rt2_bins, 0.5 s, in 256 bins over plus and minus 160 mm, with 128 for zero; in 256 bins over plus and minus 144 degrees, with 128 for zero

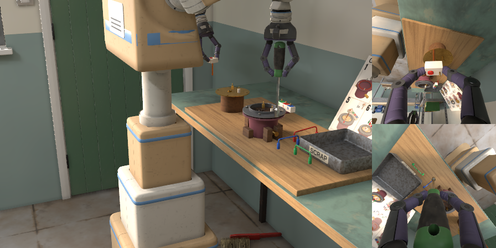R 295 -275 277, 0 -1 -100, -72 69 -1, 20, tips 0 -19 145, 0 17 145. L 333 269 218, 13 -46 -88, 97 26 0, 31, tips 0 24 146, 0 -23 146. Base. Camera -451 -1400 591, 35 87 -34, 93 -37 -1

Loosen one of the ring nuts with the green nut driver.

0 141 200 128 128 128 86 246 128 128 128 128 128 128 128 129 128 128 128 128 223 128 128 128 128 128 128 128 128 128
